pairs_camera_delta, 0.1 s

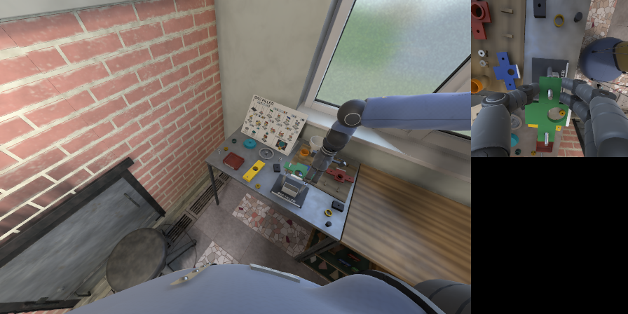R 375 90 801, -2 63 77, -54 65 -54, 34, tips 0 -28 176, 15 28 178, -15 28 177. Base. Head 2 50. Camera 1669, -1 -64 -77

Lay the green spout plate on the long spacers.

position x=+0 y=+16 z=+19 rotation rx=+0.0 ry=+0.0 rz=+0.1 grip=-15 thumb thumb_x=+0 thumb_y=+26 thumb_z=-10 index index_x=+0 index_y=-24 index_z=-8 middle middle_x=+0 middle_y=-23 middle_z=-9 | base forward=+0 left=+0 turn_left=+0.0
